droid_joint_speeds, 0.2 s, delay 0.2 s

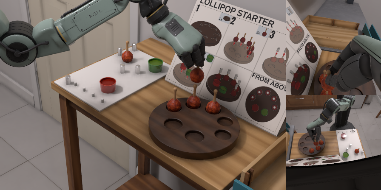R joints 54 38 82 -23 -81 70, 473 -651 1018, 40 -22 -89, -50 -87 -1, 0, tips 20 43 149, 23 63 151, 8 53 78, -13 51 70. Torso joints 660. Camera -548 -942 1602, 76 34 -56, 42 -91 2

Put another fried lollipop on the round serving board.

[0.21, 0.35, -0.86, -0.01, 0.49, 0.15, 1.00, 0.000, 0.000, 0.000, 0.000, 0.000, 0.000, 0.000, 0.000, 0.000, 0.000, 0.000, 0.000, 0.000]
